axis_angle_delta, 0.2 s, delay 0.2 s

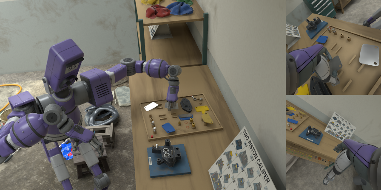R 481 -54 1089, 0 1 -100, 67 74 1, 96, tips 15 -12 123, 21 106 124, 4 106 125, -13 107 122. L 204 593 860, -17 11 -98, -69 70 20, 28, tips 16 -18 107, 16 -77 108, 7 -44 66, -10 -41 59. Base. Camera 1479 -371 2014, -71 43 -55, 56 83 -7

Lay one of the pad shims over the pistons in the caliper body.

right position: 0.0 0.0 0.0
left position: 6.6 -5.7 2.0; rotation: -0.06 -0.15 -0.99 16.6; gripper: 1.3; thumb: 0.0 -0.3 -0.1; index: 0.0 0.4 -0.1; middle: 0.0 0.0 0.0; ring: 0.0 0.0 0.1
base: 0.0 0.0 0.0
